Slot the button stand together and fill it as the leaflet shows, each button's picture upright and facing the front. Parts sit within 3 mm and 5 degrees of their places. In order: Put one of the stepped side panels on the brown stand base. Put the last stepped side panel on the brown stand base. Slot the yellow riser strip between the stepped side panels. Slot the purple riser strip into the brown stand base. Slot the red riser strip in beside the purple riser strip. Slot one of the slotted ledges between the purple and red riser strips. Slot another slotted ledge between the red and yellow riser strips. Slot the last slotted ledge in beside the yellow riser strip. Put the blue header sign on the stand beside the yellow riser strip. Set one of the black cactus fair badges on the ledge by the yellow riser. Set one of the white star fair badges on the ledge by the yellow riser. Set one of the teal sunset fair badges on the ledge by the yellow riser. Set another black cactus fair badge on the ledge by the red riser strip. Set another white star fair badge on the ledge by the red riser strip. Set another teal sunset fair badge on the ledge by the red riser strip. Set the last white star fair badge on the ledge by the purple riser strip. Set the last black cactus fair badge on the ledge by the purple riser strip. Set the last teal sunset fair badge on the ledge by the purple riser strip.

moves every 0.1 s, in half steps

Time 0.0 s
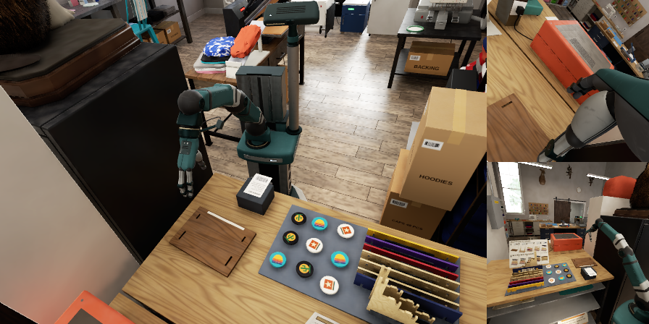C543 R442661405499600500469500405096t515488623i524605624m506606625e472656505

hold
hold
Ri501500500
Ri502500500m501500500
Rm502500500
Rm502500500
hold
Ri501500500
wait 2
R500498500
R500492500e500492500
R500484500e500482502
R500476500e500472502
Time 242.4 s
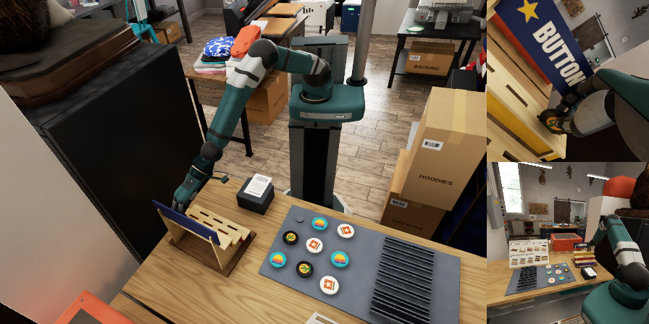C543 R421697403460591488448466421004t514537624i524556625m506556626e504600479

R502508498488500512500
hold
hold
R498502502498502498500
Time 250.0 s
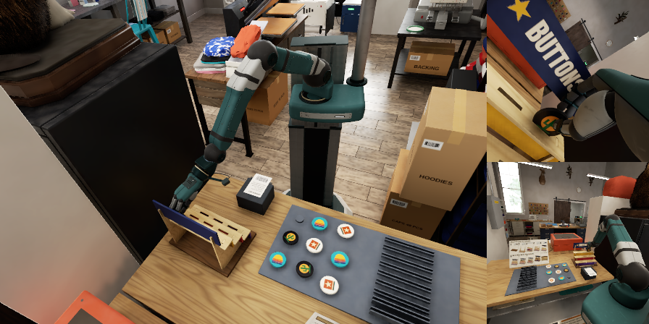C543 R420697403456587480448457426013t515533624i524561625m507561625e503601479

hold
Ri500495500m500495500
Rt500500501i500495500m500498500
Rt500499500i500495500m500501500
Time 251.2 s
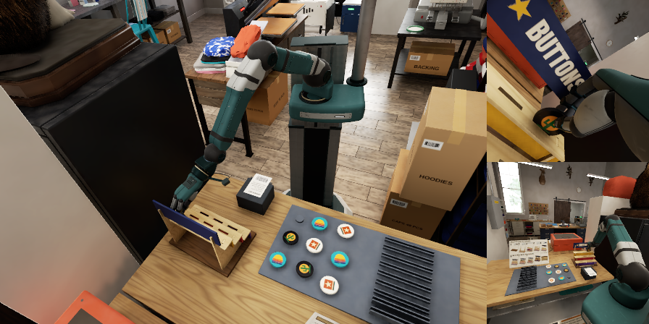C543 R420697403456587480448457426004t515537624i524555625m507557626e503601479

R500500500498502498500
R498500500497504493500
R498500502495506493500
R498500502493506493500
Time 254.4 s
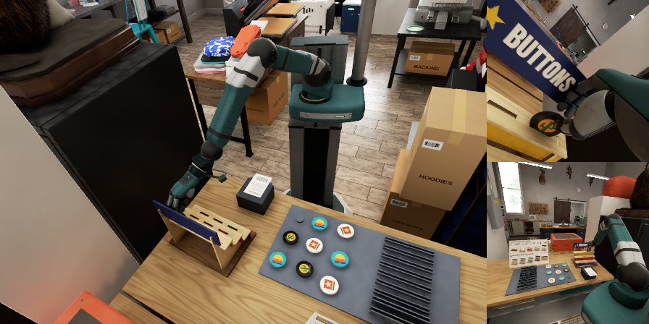C543 R420694403465591476436459435012t515533624i524560625m506560626e503599480

R506470511498502500500
R511472518
R508480514
R503494505
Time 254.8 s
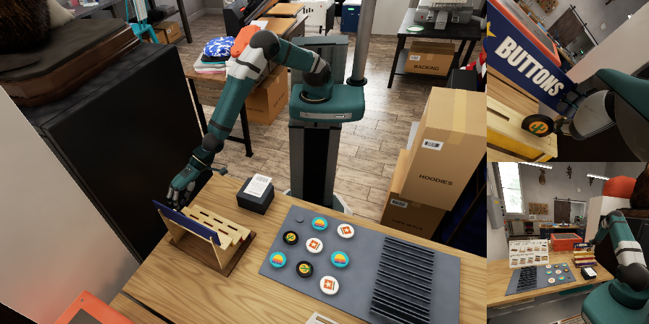C543 R421688406465590476436458436012t515533624i524560625m506560626e505594483

hold
hold
R499504494505494507500i500501500
R501508486512488514500
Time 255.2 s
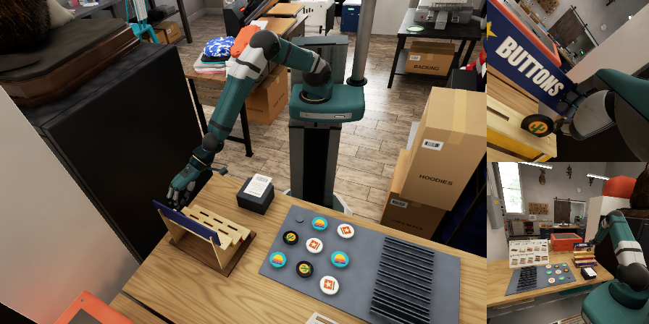C543 R421689406463590477438458434012t515533624i524560625m506560626e505595483

R499510484513488517500
R499512486512488514500
R501518492506492509500
R501524496
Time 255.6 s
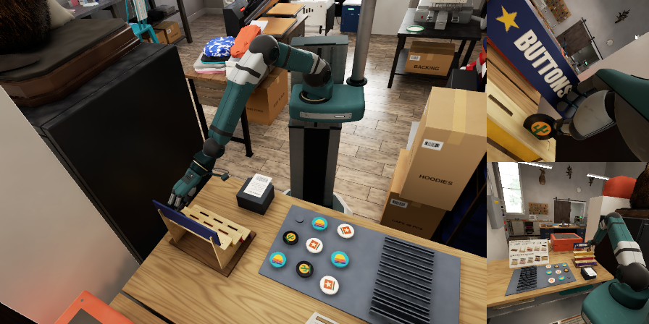C543 R421692403456588481448458426012t515533624i524561625m506560626e505598480

R500526498
R502526500
R502516500
hold
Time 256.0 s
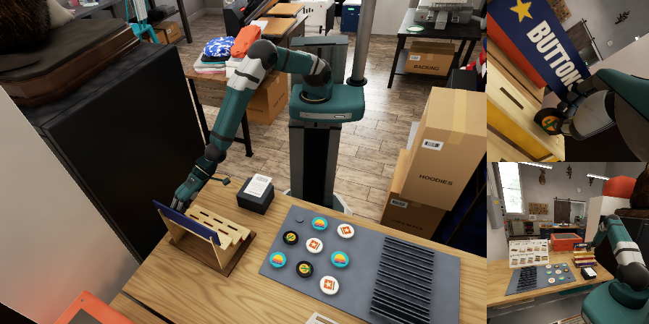C543 R421697403456588481448457426012t515533624i524561625m506560626e503601479

R500500500
hold
Rt500505500i499496500m500494500
hold
Rt500505500i500495500m500494500
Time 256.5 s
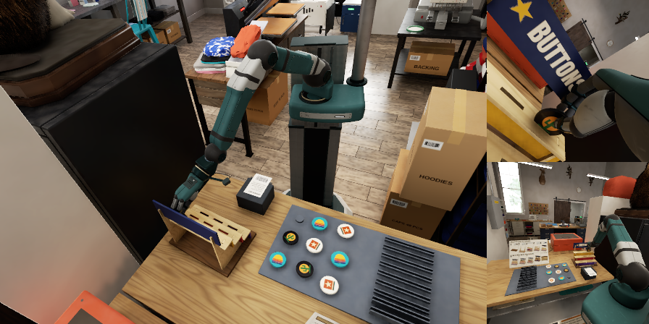C543 R421697403456588481448457426006t515536625i524558625m507557626e503601479

Rt500500499i500495500m500499499
Ri500495500
Ri500495500
Rt501505499i500500499m500497499
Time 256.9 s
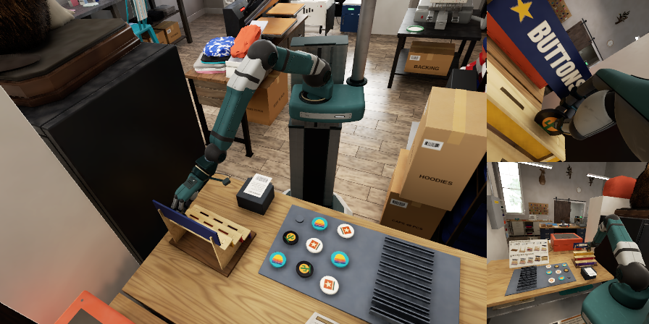C543 R421697403456588481448457426005t515534624i524553626m507556625e503601479

Rt501508499i499500499m500496499
Rt501507499
hold
Ri500498499m499496498
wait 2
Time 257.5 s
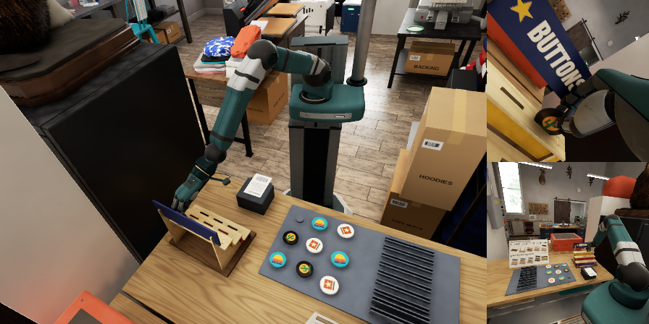C543 R421697403456588481448457426004t515537624i524554625m506556626e503601479

R498500500497502495500
R498498502495504493500
R498498502495506493500
R498498502495506493500
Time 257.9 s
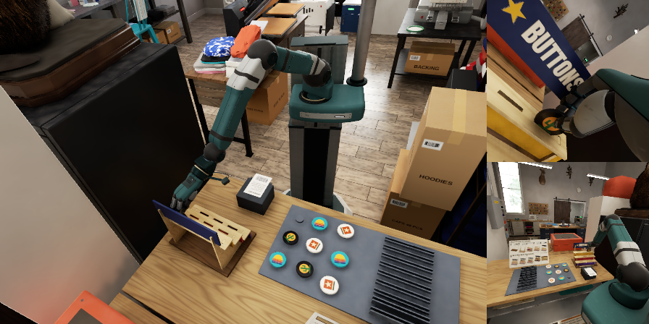C543 R421697403460589479443458429004t515536624i524554625m506556626e503600479

hold
R498500500
hold
hold
